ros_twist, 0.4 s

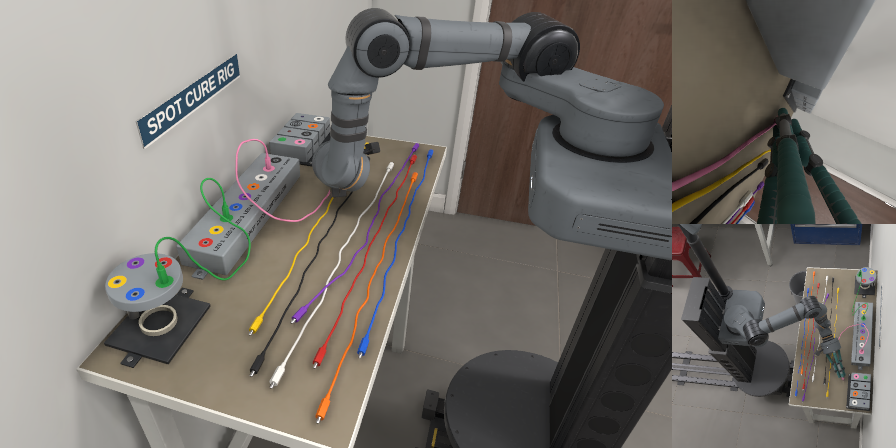R 606 -167 20, 42 -80 -44, 87 20 45, 16. Base. Camera 234 837 632, 26 -75 -61, -95 -32 -1

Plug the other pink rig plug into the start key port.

twist: {linear: {x: 0.000, y: -0.006, z: 0.043}, angular: {x: 0.54, y: -0.15, z: -0.38}}
gripper: {position: 0.006}
cmd_vel: {linear: {x: 0.000, y: 0.000}, angular: {z: 0.000}}
